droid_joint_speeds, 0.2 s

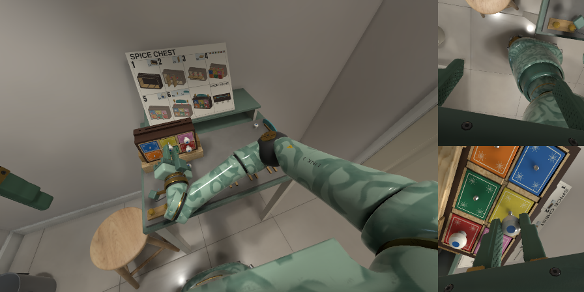R joints 75 2 -113 96 18 -122 -159, 524 56 947, 100 8 0, -5 64 77, 22. L joints 147 69 -109 136 161 -119 106, 307 275 1125, 0 0 -100, 0 -100 0, 110. Torso joints 311. Base. Head -16 48. Camera 152 -21 1345, 64 -18 -74, -27 -96 0

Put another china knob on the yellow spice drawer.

[0.04, -0.02, -0.02, -0.08, -0.01, 0.09, 0.00, 1.00, 0.00, 0.00, 0.00, 0.00, 0.00, 0.00, 0.00, 0.00, 0.000, 0.000, 0.000, 0.00, 0.00, 0.00]
